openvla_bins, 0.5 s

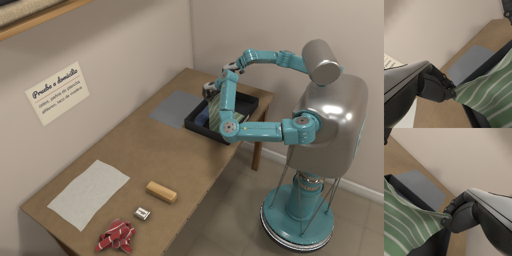R 211 -285 1715, -4 69 72, -83 -42 36, 0, tips 16 42 122, 22 53 124, 4 53 124. L 97 -161 1591, -4 69 72, 84 41 -36, 0, tips 15 -40 125, 24 -51 126, 4 -49 126. Base. Camera 2006, -6 -73 -68

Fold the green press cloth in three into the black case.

118 131 141 119 137 119 0 128 128 128 128 128 128 128 128 128 117 131 141 121 137 119 0 128 128 128 128 128 128 128 128 128 128 128 128
